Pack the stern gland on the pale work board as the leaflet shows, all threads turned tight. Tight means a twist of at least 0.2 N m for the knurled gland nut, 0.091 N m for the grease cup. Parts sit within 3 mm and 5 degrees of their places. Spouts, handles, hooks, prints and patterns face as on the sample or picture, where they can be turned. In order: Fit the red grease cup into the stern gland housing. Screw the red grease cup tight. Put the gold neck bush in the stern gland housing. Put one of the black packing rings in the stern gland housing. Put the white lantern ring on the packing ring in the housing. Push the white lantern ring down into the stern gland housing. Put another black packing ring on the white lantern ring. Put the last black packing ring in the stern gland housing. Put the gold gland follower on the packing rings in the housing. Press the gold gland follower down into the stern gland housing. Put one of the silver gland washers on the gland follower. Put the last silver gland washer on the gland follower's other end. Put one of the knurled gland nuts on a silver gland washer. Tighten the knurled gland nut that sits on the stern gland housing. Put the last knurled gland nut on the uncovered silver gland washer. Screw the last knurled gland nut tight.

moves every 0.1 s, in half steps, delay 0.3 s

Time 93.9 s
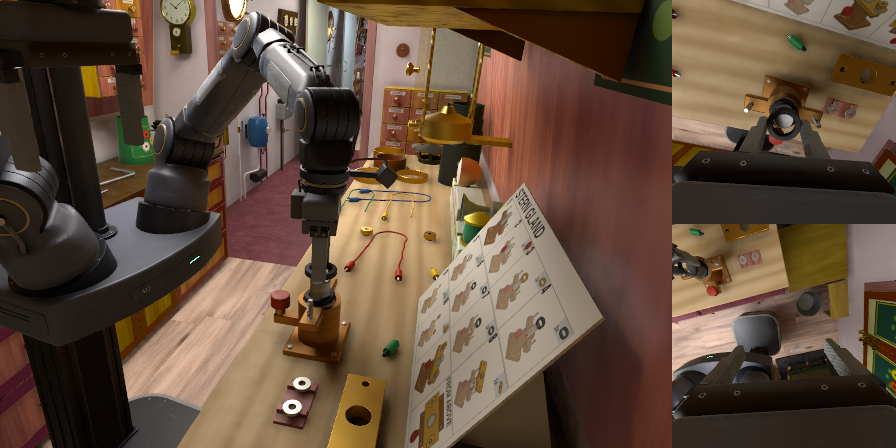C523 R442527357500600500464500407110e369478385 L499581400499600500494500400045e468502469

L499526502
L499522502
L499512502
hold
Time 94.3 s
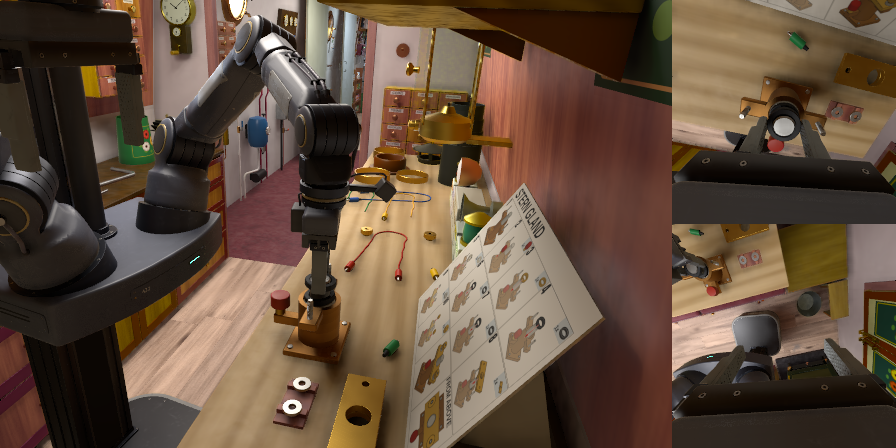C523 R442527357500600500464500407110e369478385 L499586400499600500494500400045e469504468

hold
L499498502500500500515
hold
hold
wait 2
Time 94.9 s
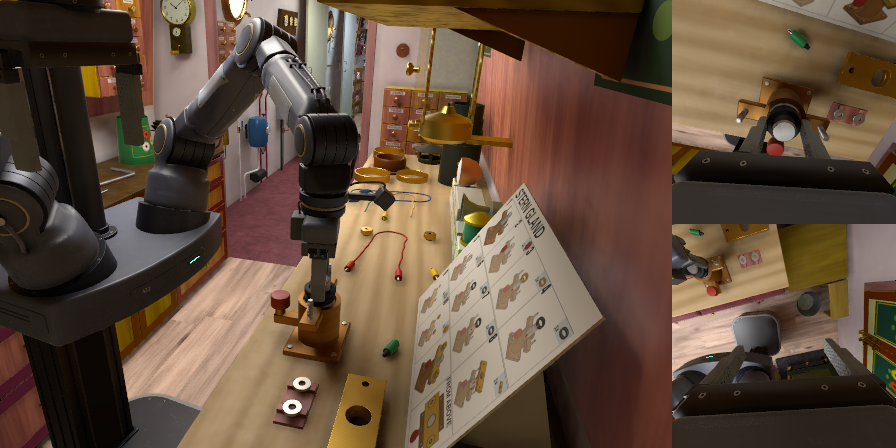C523 R442527357500600500464500407110e369478385 L499588400499600500494500400045e469504468

hold
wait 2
R515514502500488500461 L499472502
R534532502500476500500 L502446506499500498485
R555552503500460500500 L513430523499498496500
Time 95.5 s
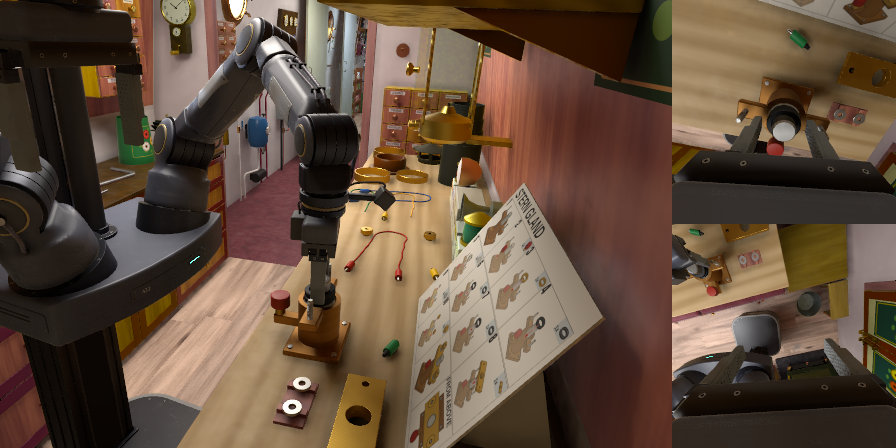C523 R442527357500600500464500407110e369478385 L499588400499600500494500400060e469504468

R570562502500452500500 L524440547499494496500
R578570502500446500500 L542468573498488494500
R580570501499444498500 L554502592500484494500
R580570501499444498500 L560522603502482491500
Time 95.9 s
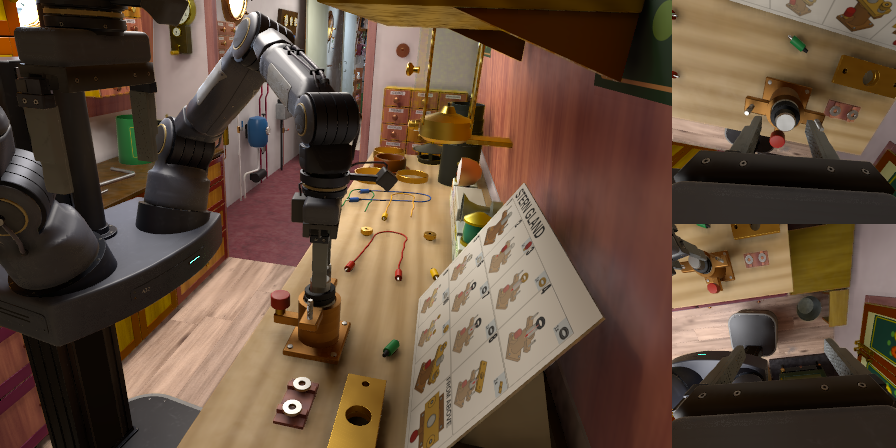C523 R450535357500600501484500401103e380477387 L501578403501600500495500400060e467499473

R578568502499446498500 L557522602501484489500
R578570502499444498500 L560524603501484489500
R577570500499444498500 L559522601502484491500e511496551
R577570500499444498500 L559524601502482491500e510498549
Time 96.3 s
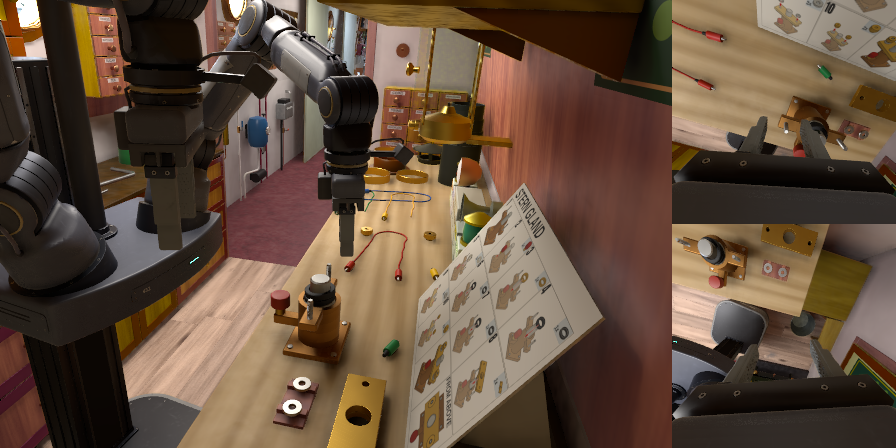C523 R467550357499600501523501403071e399479388 L512578421506600500506500400045e468494485

R577570500499446498500 L559522601501482489500e509498543
R579570500499444498500 L559522601503482489500e507500538
R579572500499444498500 L559522601503482491500
R579572500499444498500 L560524603503482491500
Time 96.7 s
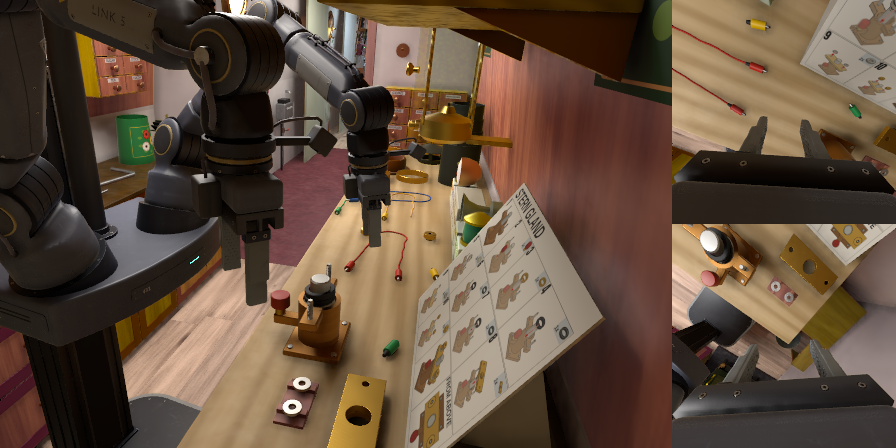C523 R485566357499600500563501422071e416486386 L526584444514599502519500402045e469493495

R577570500499446498500 L557522602503484491500
R575568501499446498500 L557522600503484491500
R573570499499448498500 L558522604503482491500
R552562499499464498500 L559522601503484491500
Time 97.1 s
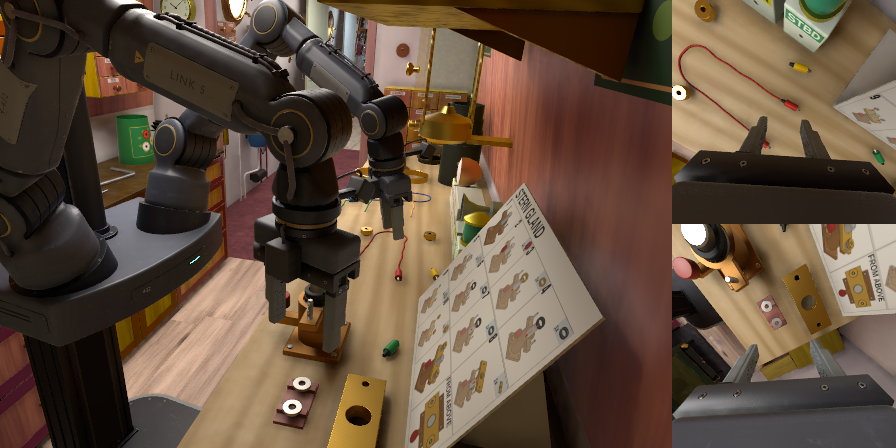C523 R502581357499600500588501452071e432498382 L539589465520598506531500405045e471494502

R525548499499482498500 L557522600503484491500
R506524500499494498500 L557522600505482490500
R500506500 L554520597505484490500
L545516581504488493500
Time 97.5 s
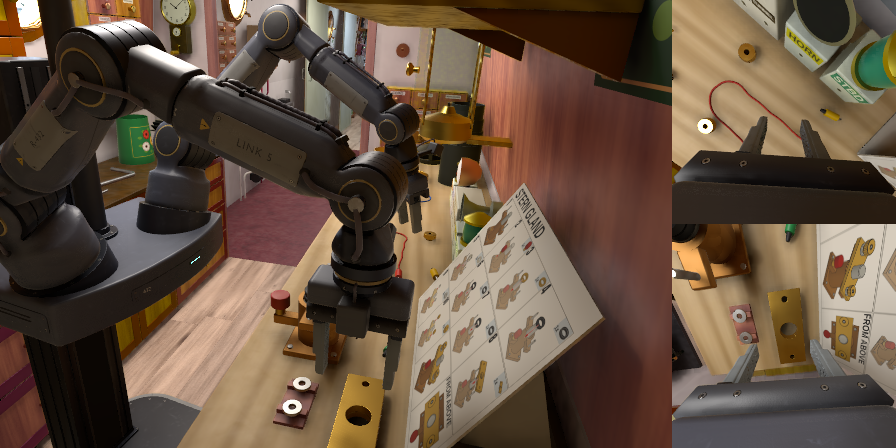C523 R513594356499600500597501477071e442511380 L550593483524596511541500409045e475497507

R498498501500500500500 L533512561502490493500
L518506532
L505500511501498498500
hold
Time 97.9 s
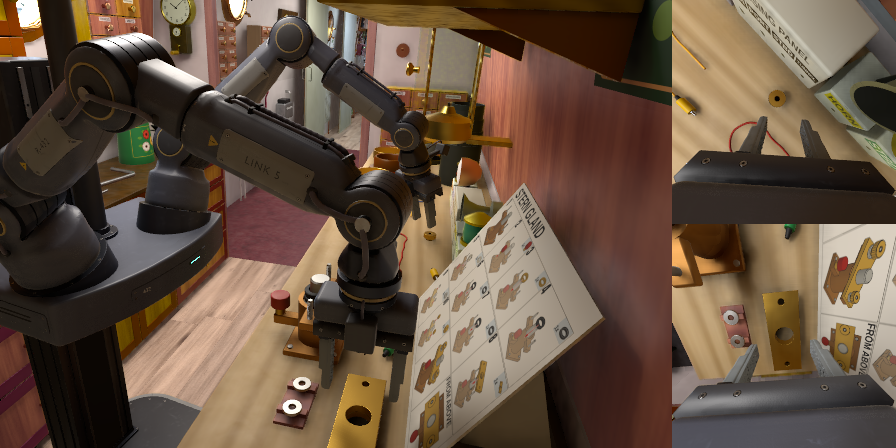C523 R514596356500600500598500478071e443511380 L561597502528595516550500414045e479502511

hold
L496498499
hold
R498510501
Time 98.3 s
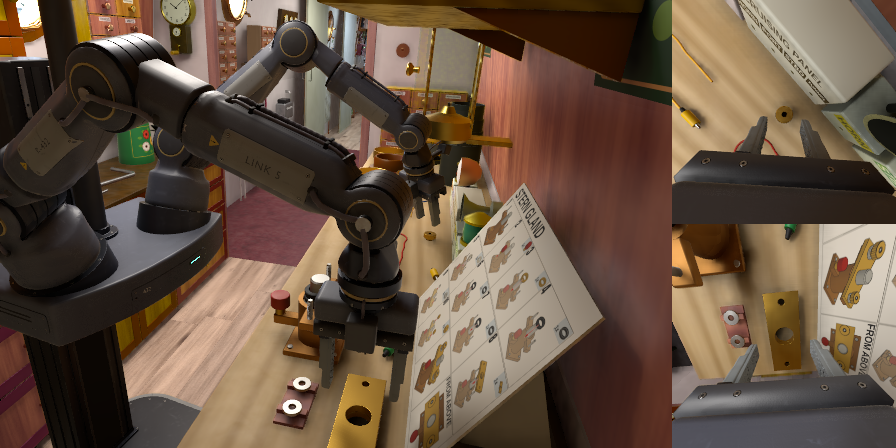C523 R514596356500600500598500478071e443511380 L562598505529594517552500414045e479502511

R500530500
R500546500
R498548501
R498540501
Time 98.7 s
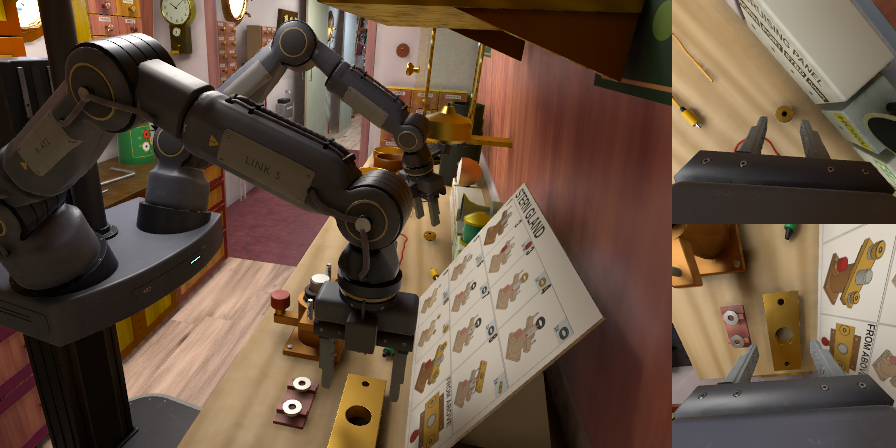C523 R514597357500600500598500478071e444512380 L562598505529594517552500414045e479502511

R498528501
R496518501
hold
hold
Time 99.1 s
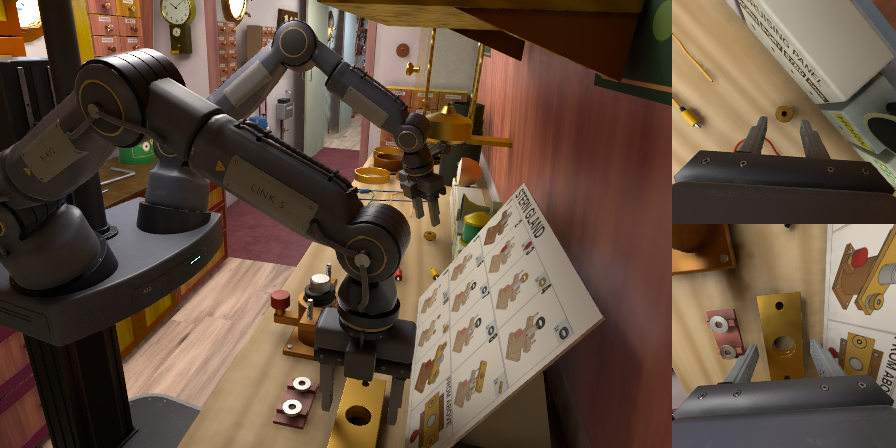C523 R514607357500600500598500478071e446516379 L562598505529594517552500414045e479502511

hold
R498498501500498500474
hold
hold
hold
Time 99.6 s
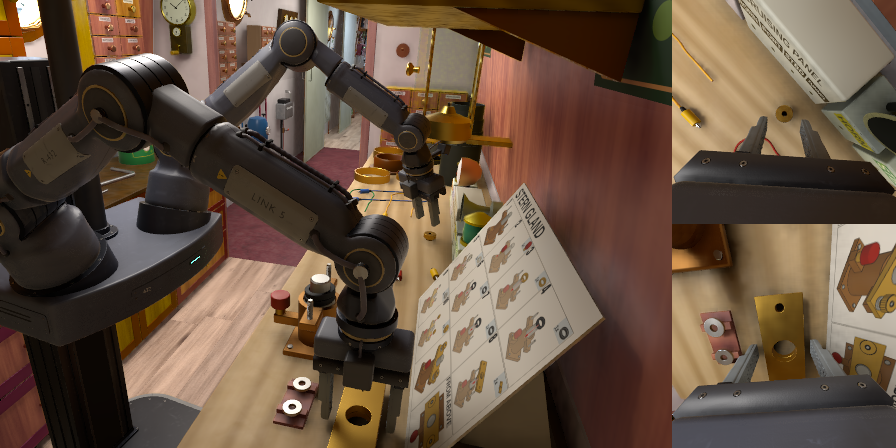C523 R514608357500600500598500478071e446516379 L562598505529594517552500414045e479502511

R498498499
hold
hold
hold
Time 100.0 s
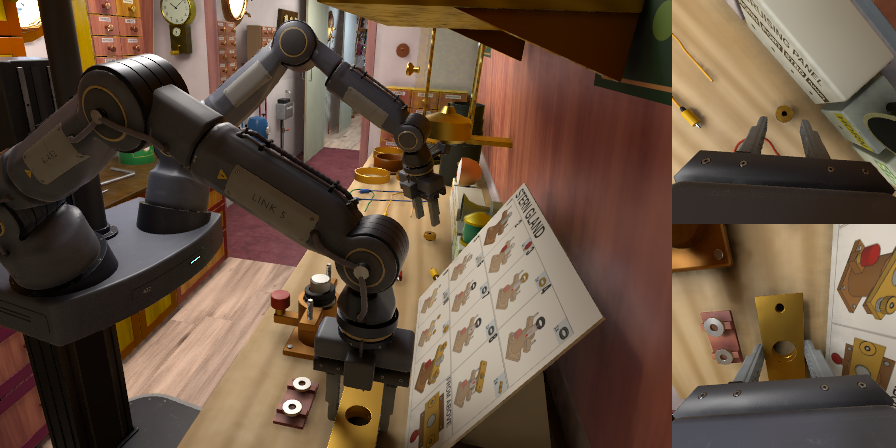C523 R514608357500600500598500479054e446516379 L562598505529594517552500414045e479502511

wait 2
R498498499
hold
R498498499
R498498499
hold
R498494499
R496474501
R497446503
R495412512
R490392524e478452523
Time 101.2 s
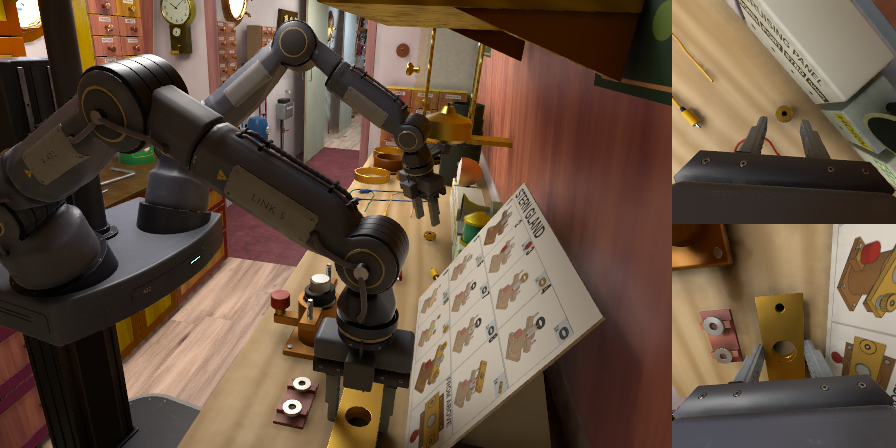C523 R513608356499600500598501479054e445516378 L562598505529594517552500414045e479502511

R485388540
R479400556
R473418572
R469434586
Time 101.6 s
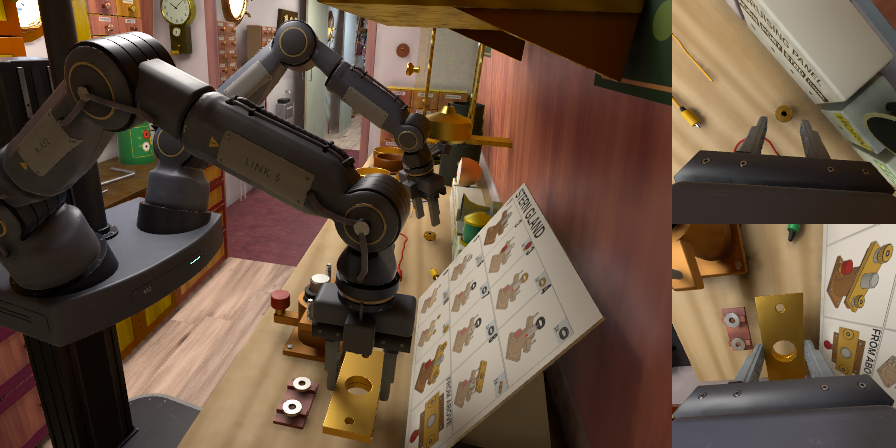C523 R513591359500600500598500479054e440506383 L562598505529594517552500414045e479502511

R466454596
R464466603
R464476604
R466484598500502500500
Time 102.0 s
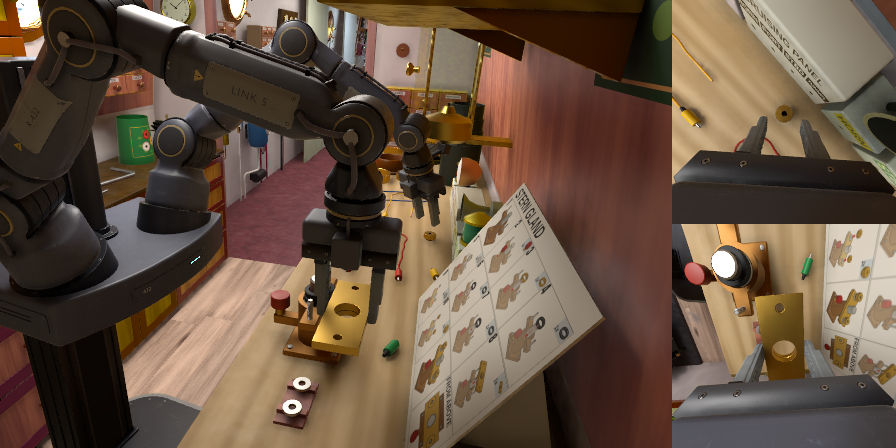C523 R506575378500600500598500479054e432494390 L562598505529594517552500415045e479502511

R472502575
R481514547
R491514519
R496504507
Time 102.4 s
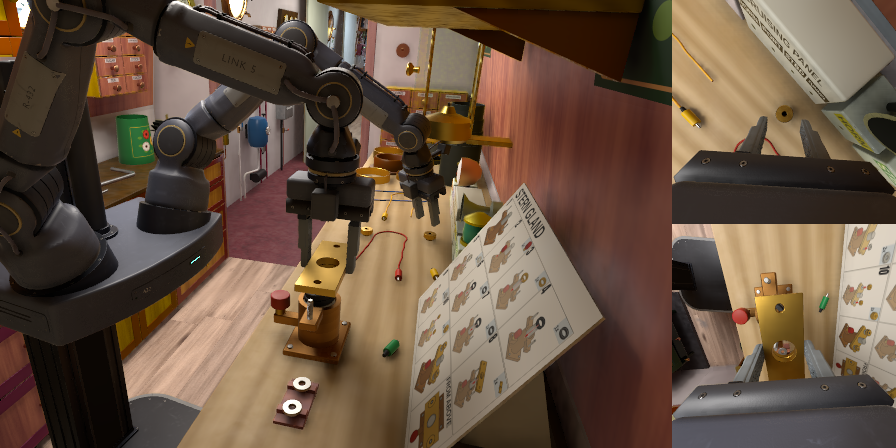C523 R501573396500600499598500478054e426488397 L562598505529594517552500415045e479502511

hold
hold
R498494499
R498498499500498500500
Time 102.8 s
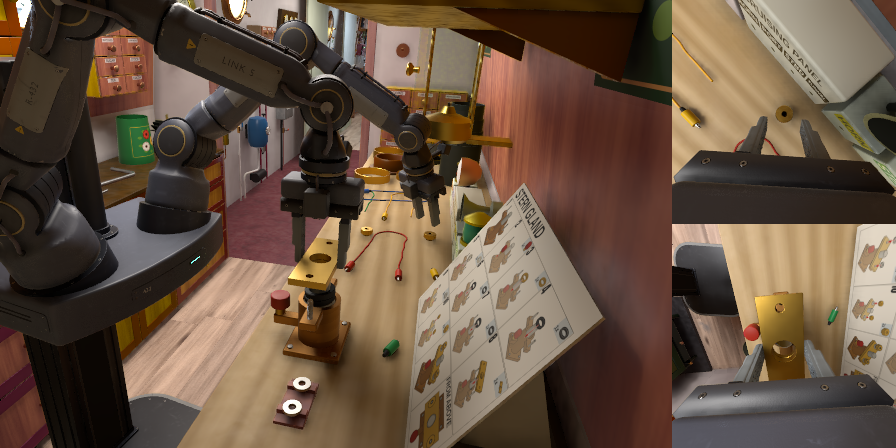C523 R499576400500600500598500478054e426488398 L562598505529594517552500414045e479502511

R500502500
R500504500
R498504501
R498504499
R498506499
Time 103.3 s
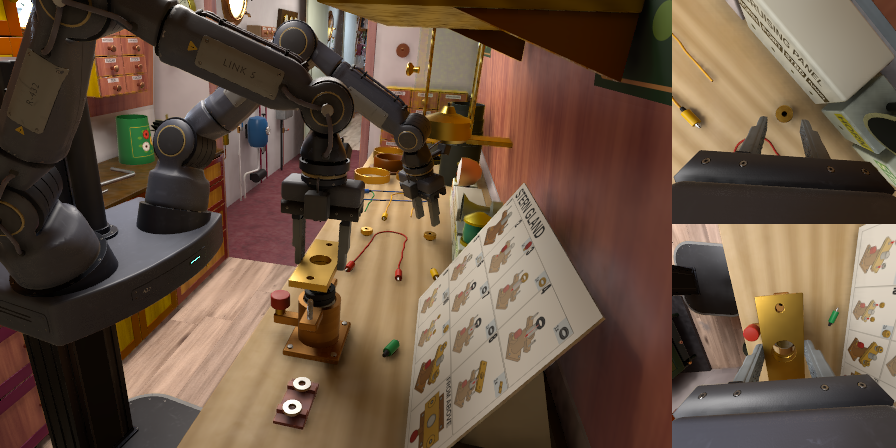C523 R500577400500600500598500479054e427489398 L562598505529594517552500414045e479502511

R498506499
R496506501
R496504501
R498504501
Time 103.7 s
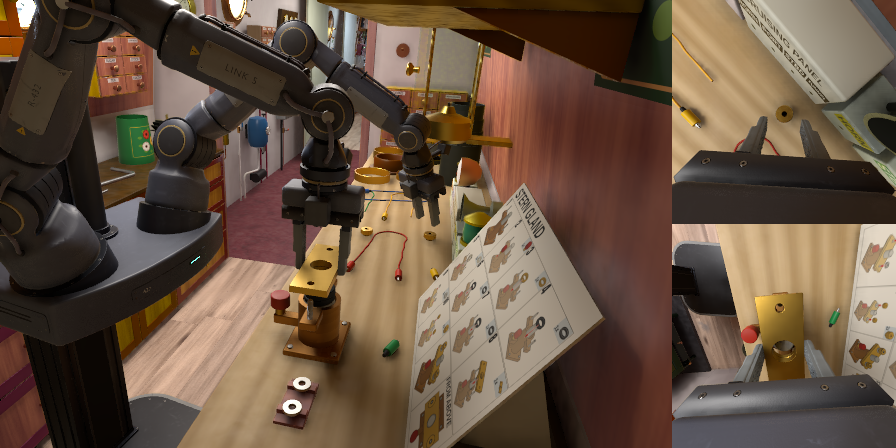C523 R500579400500600500598500479054e427489398 L562598505529594517552500414045e479502511

R498506499
R498506499
R496504499
R498504499
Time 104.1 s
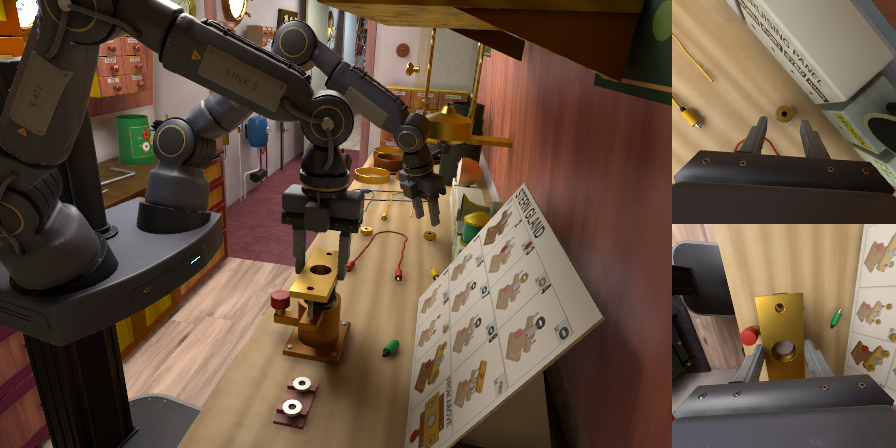C523 R500581400500600500598500479054e428490398 L562598505529594517552500414045e479502511

R498504499e506504507
R498504499e506504507
R496502499e506504505
hold
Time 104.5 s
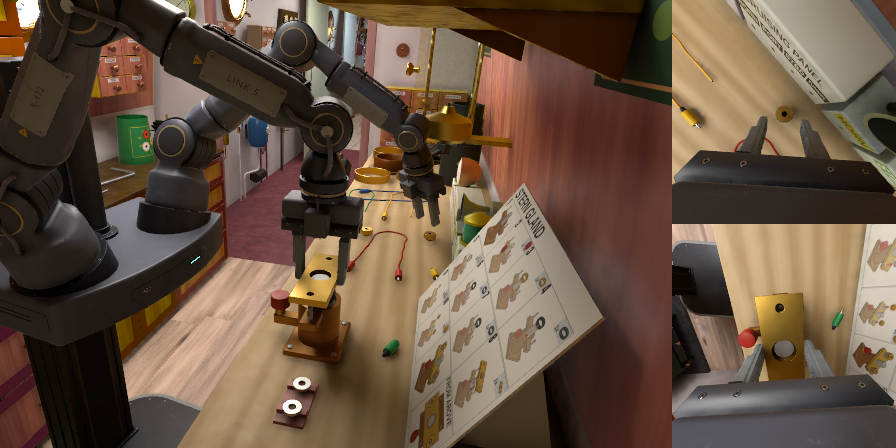C523 R500583400500600500598500479054e429490398 L562598505529594517552500414045e479502511

hold
R498498499
R498500499500500500510
R498498499
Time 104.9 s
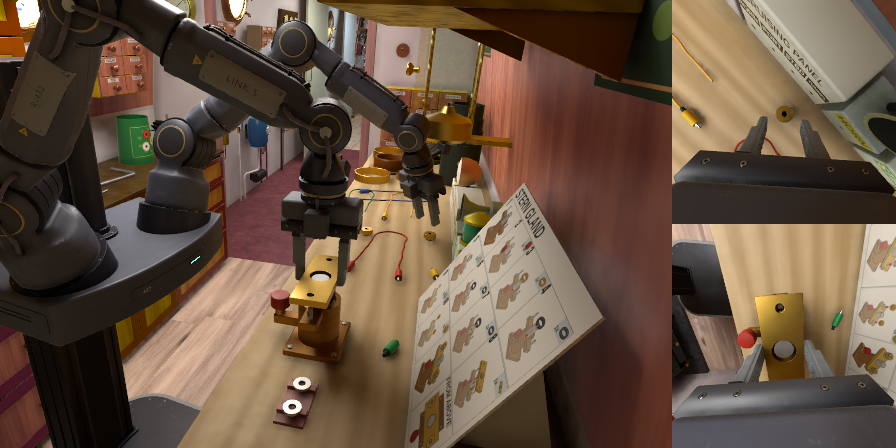C523 R500583400500600499598500479054e429490399 L562598505529594517552500414045e479502511

hold
hold
hold
hold
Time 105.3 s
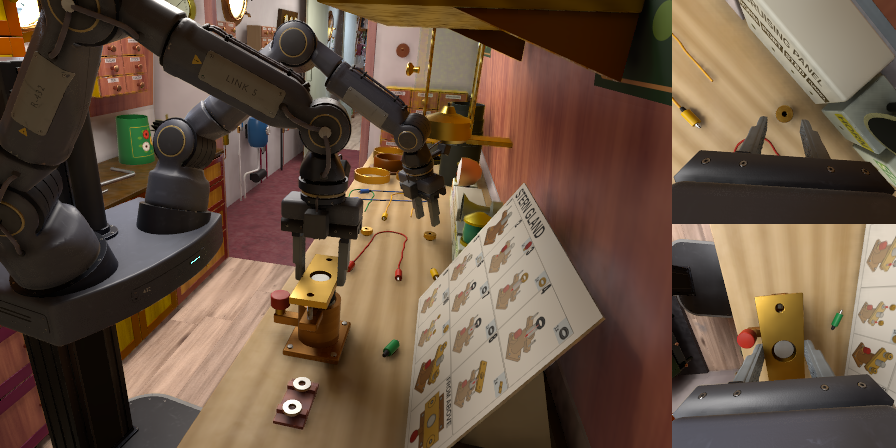C523 R500583400501600499598499479055e428490399 L562598505529594517552500414045e479502511

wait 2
R496480495 L484492475499516502476
R494462485502500499500 L469486451499534502500
R486464458512500499500 L452478422499554504500
R480484433520500496500 L441474407499566504500e475474520
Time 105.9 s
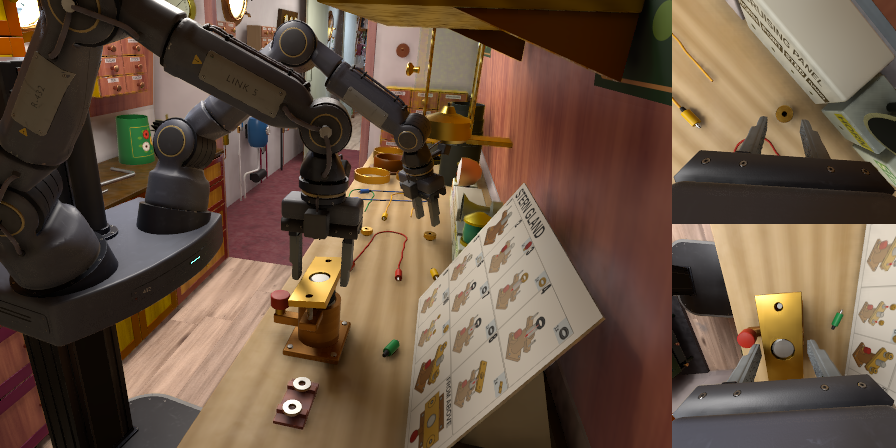C523 R499583400500600499598500479064e428490398 L562598504529594517551500414045e479502511

R482498430520502496500 L436472396498574507500
R485502450515500495460 L435472398500574506500
R491502476508500498460 L433474399500574508500
R495500491502500499460 L433474399500574508500
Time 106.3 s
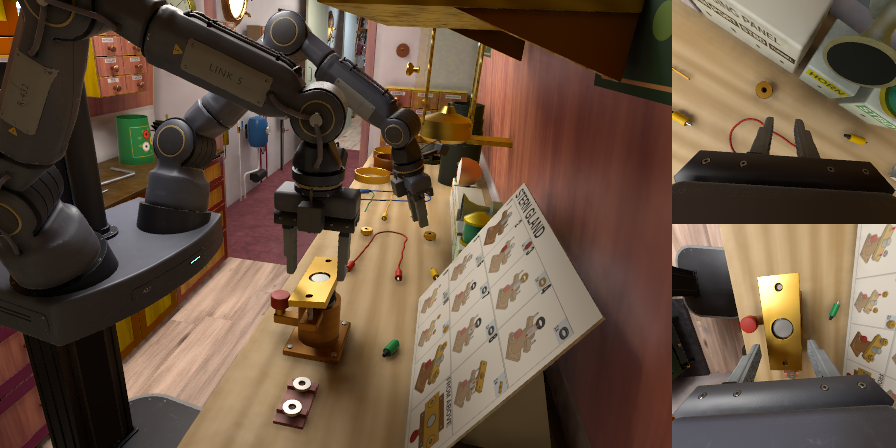C523 R497578390502600508598500479064e423488390 L552594488530595504514500401021e473496515

R498500501500500500500 L434474403502572508500
L432474403502572506500
R498498501500500500472 L432474403504572505500
R498498501 L432474403504574505500
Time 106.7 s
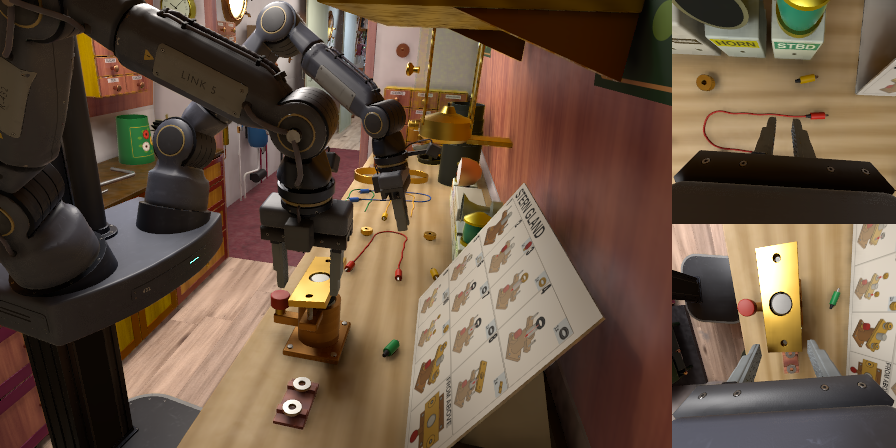C523 R496578385503599513598500479057e422489387 L539589467524597490461500408021e471494515

L434474403506574505500
L431474401506574505500
L432472403505574503500
L433474407505572503500e522522456
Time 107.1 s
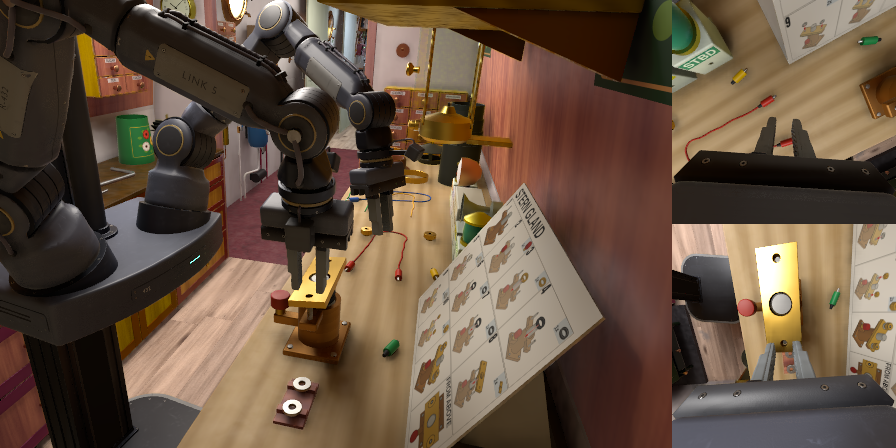C523 R496578385503599513598500479024e422489387 L525583447513598483421500439021e472495511

L433474407506572500500e523526445
L436476410506570500500
L449494432504552501500
L466512456502532499500
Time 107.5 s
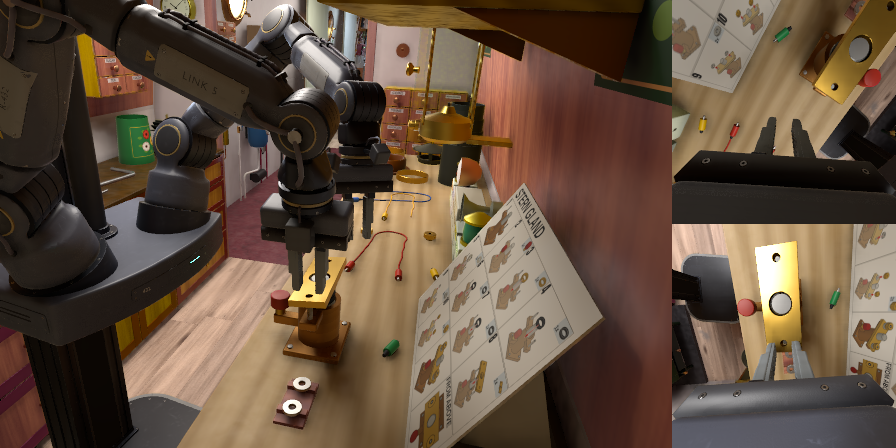C523 R496578385503599513598500479022e422489387 L510578425501599484400500494021e476498502

L484516482502514499500
hold
R498506501 L499506502
R498512501 L499512502
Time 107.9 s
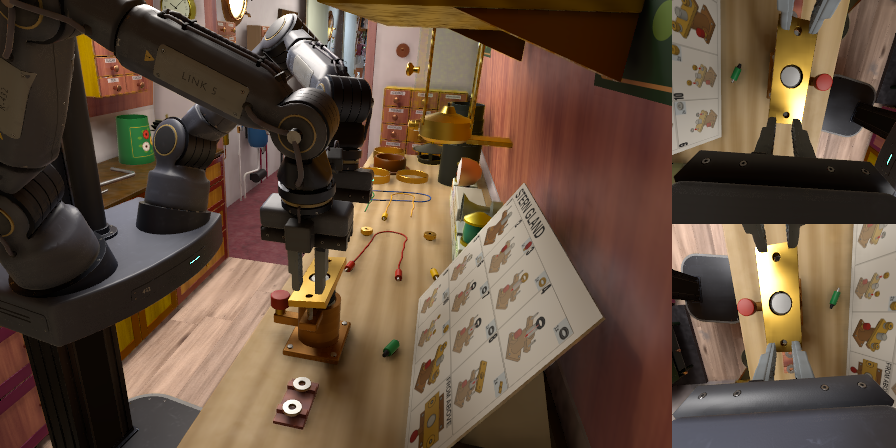C523 R496578385503599513598500479022e422489387 L502578414497599487402500522021e478502494

R498516501 L498516501
R499514502 L498514501
R499508502 L498508501
hold
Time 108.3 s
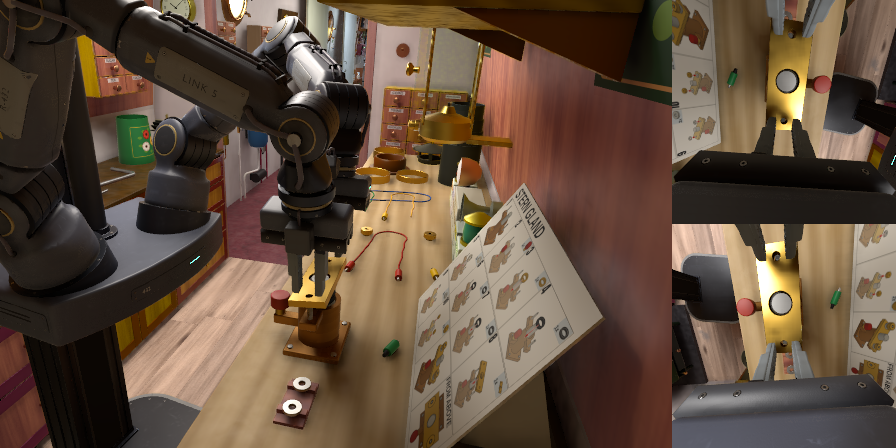C523 R496580385503599513598500479022e423490387 L502580414497599488402500522021e479503493

hold
R499512502 L499514502
R497518503 L499520502
R497522503 L499524502
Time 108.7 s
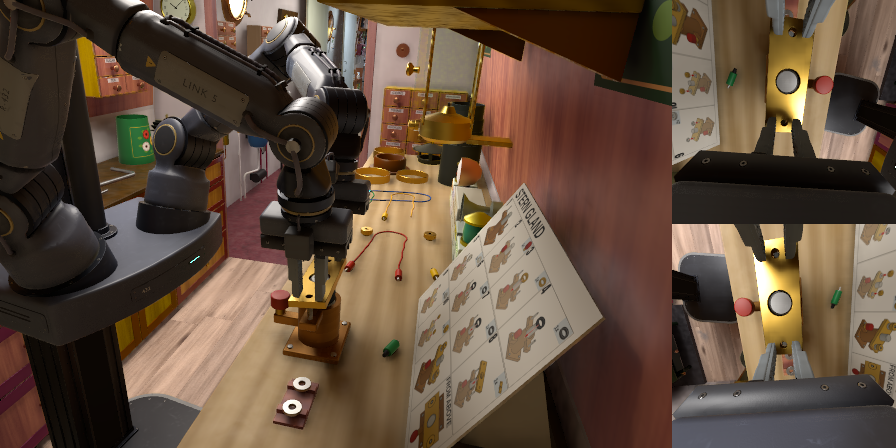C523 R496581385503599513598499479022e423490386 L502581414497599487402500521021e479503493

R497522503501500504500 L497524503
R495528504 L497530503501500504500
R495534504 L497536503
hold
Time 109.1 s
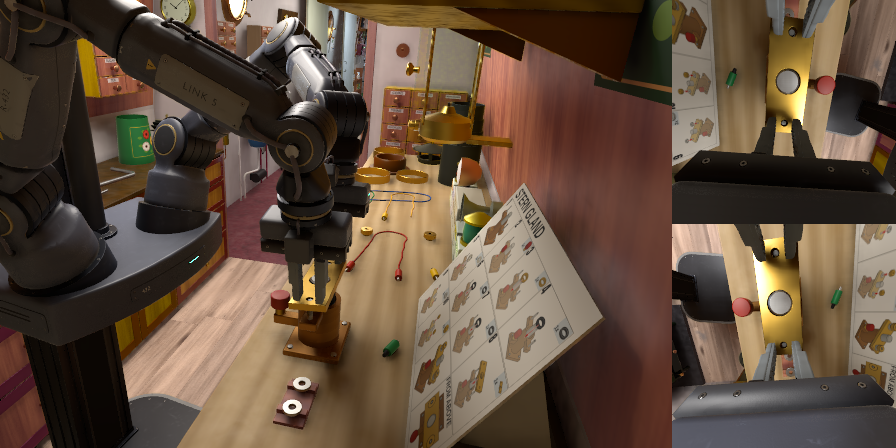C523 R496582385504599513598499479022e424490386 L502582414499599486402502521021e479503493

hold
hold
hold
R495524504 L495528504
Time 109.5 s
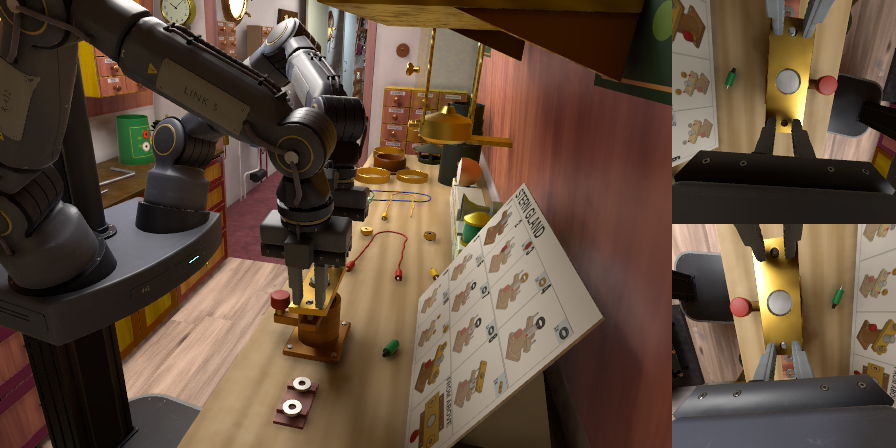C523 R496584385504599512598498479022e425491386 L502584414499599487402502521021e479503493

R495528504 L495532504
R495530504 L495534504
R495532504504500507500 L495536504504500507500
R495536504 L495540504
R495538504 L495544504
hold
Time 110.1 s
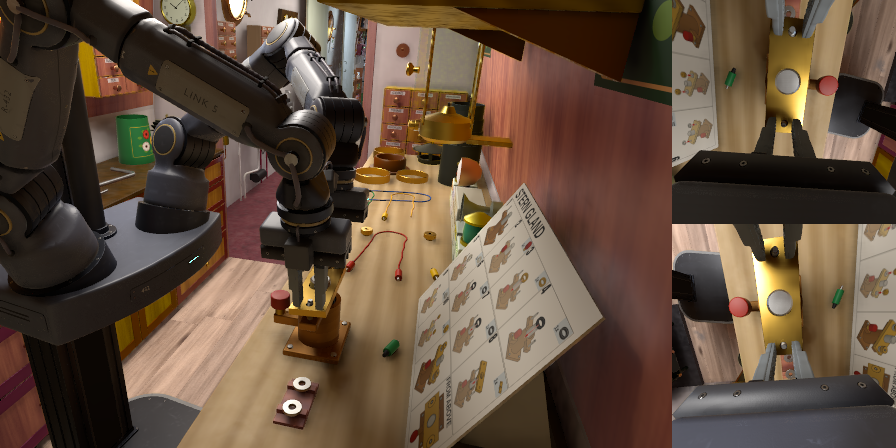C523 R496585385505599512598498479022e425491386 L502584414499599486402502521021e479503492

hold
hold
R492540502 L497542503
R492544502 L497546503
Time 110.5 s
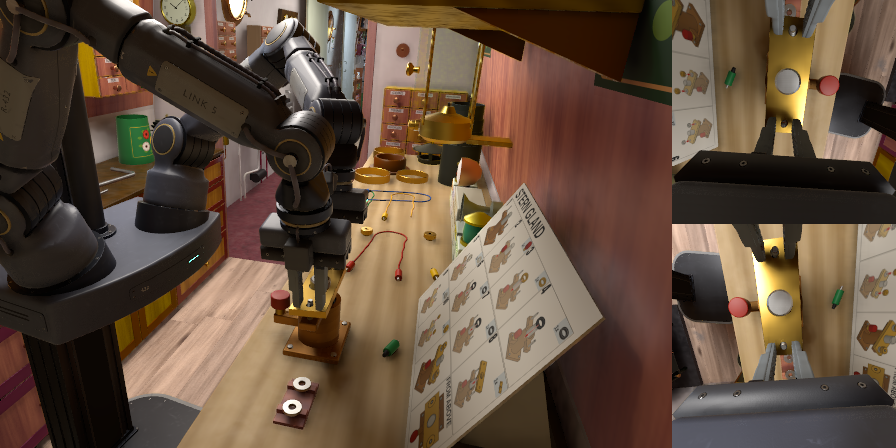C523 R496585385505599512598498479022e425491386 L502585414500599487402503521021e480504492

R492546502 L497548503
R494546502 L495548504
R495546504 L495548504
R495546504 L495550504
R493546504 L497550503
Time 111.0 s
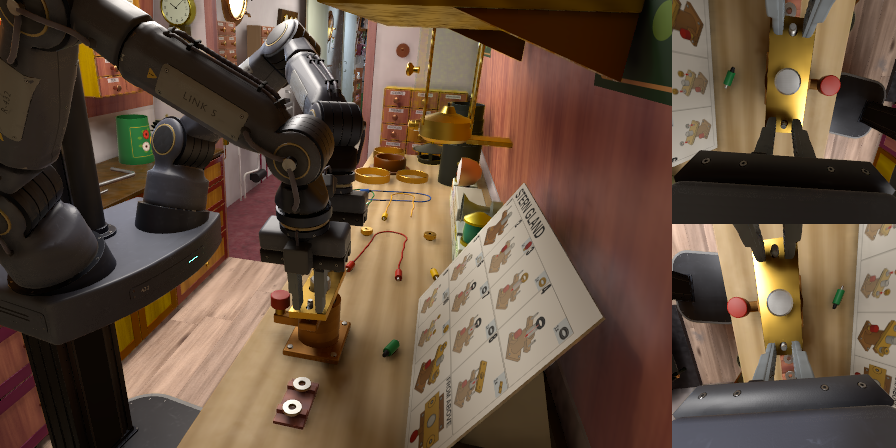C523 R496586385506599512598497479022e425491386 L502586414500599487402503521021e480504492

R493544504 L497550503
R493544504
L495548504
hold
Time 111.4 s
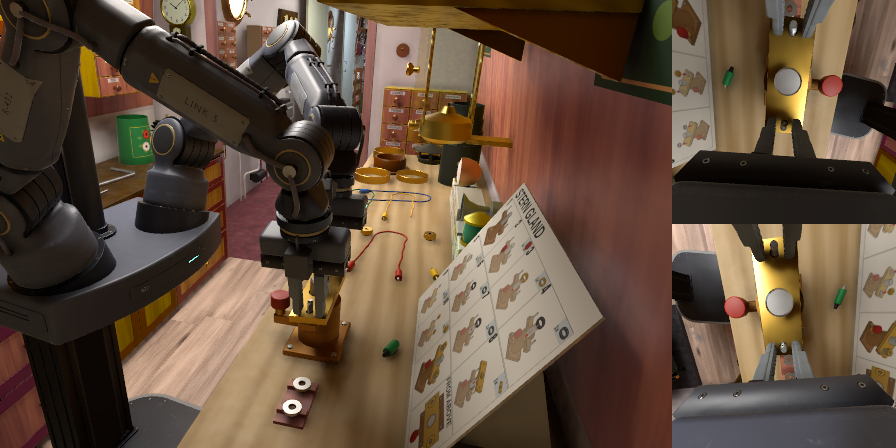C523 R496588385506599512598497479022e426492386 L502588414500599487402503521021e480504491

hold
R492546502 L495548504
R492548502 L495550504
hold
hold
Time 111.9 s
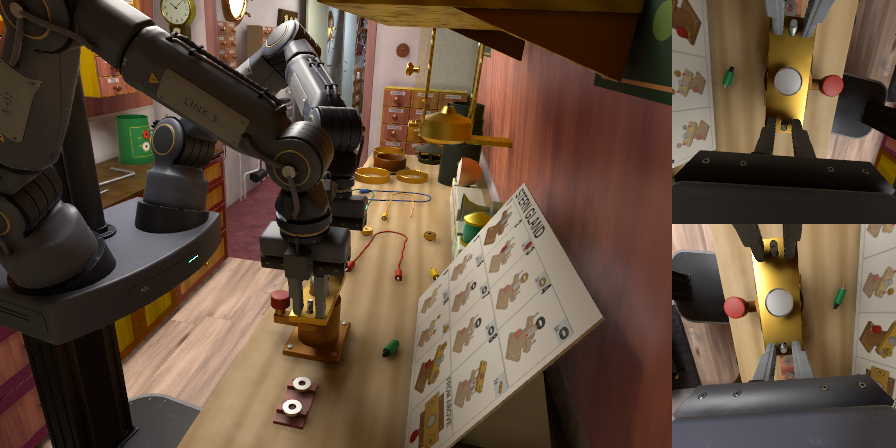C523 R496588385506599512598497479022e426492386 L503588414500599487402503521021e480505491

hold
R492532502503500510500 L495536504503502510500
R492516502502500508500 L495518504500502508500
R492490502 L495492504
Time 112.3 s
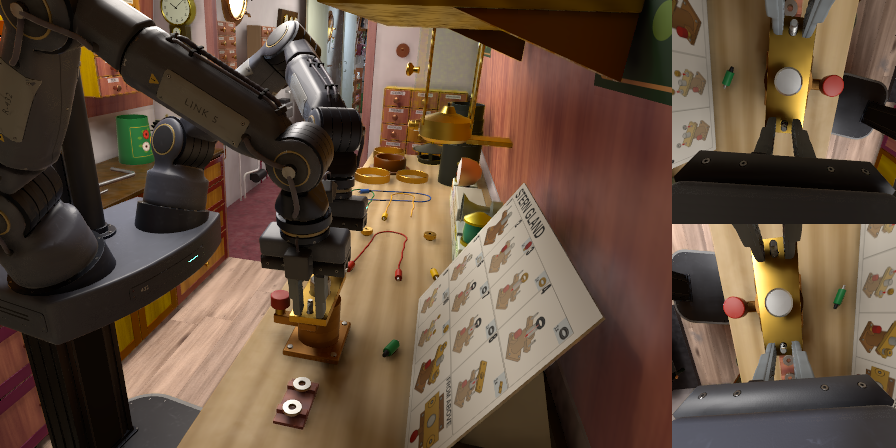C523 R496588385506599512598497479022e426492385 L503588414500599487402503521021e480505491

R492464502 L495466504
R495450504 L496450501
R495456504 L494456502
R496480501 L496478501
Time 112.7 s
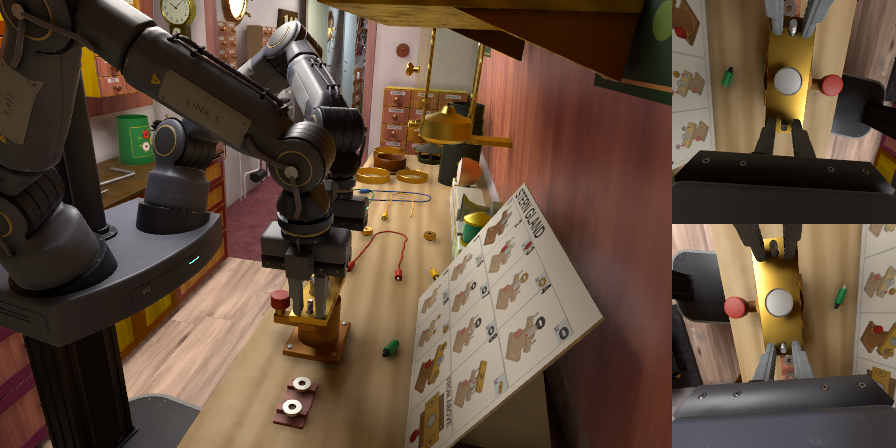C523 R496587385503599513598499479022e424491386 L503587414498599487402501522021e479504493

R498494501
L498500501
hold
hold
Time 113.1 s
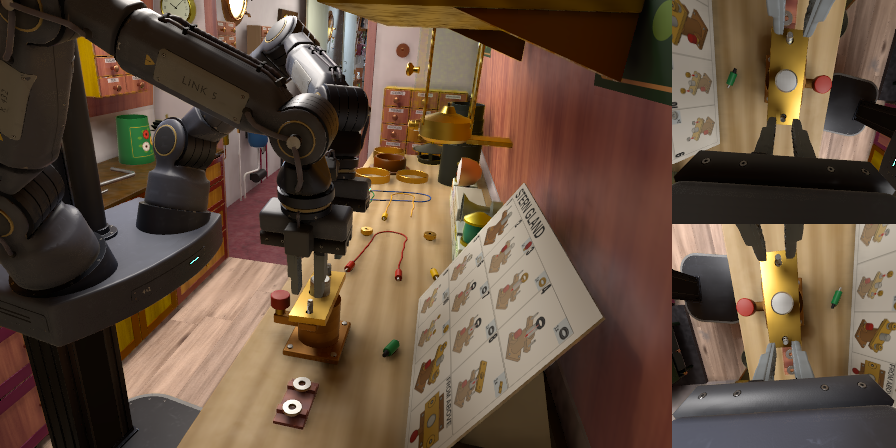C523 R496580385503599513598500479022e423490386 L502580414497599487402500522021e478502493

hold
R499504502 L498504501
hold
L498504501
hold
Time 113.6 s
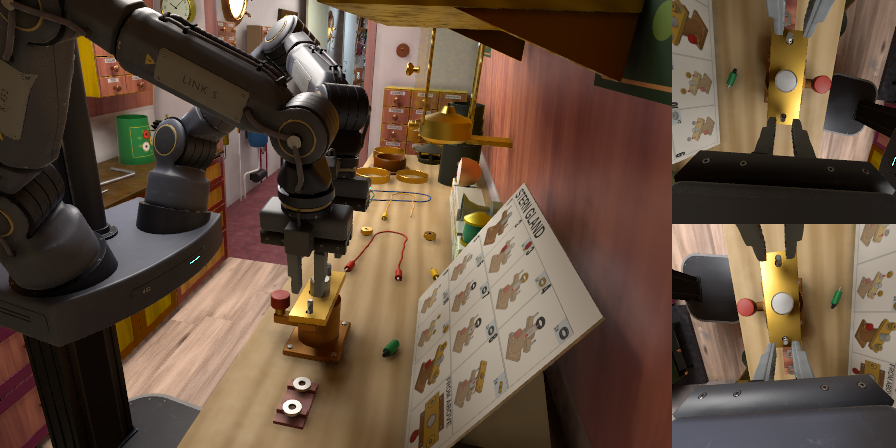C523 R496580385503599513598500479022e423489386 L502580414497599487402500522021e478502493

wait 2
R501508502500500500506 L498508501500500500506
R502516501e514508504 L498516501
R502524499e518510505 L501524502
R502526499 L502526501501500502500
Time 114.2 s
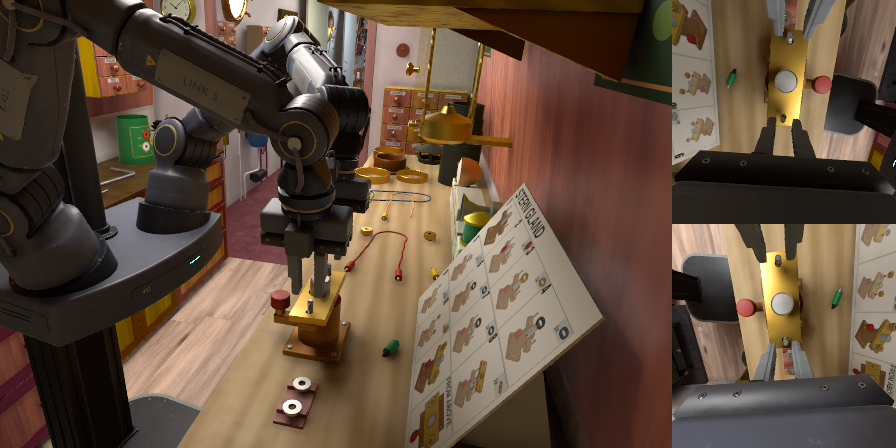C523 R496580386503599513598500479022e423490386 L502580414497599487402500522021e478502493

R500526500501500502500 L501526502
R500522500 L498524501
R498520501 L499520502
R497518503 L499516502501498502500
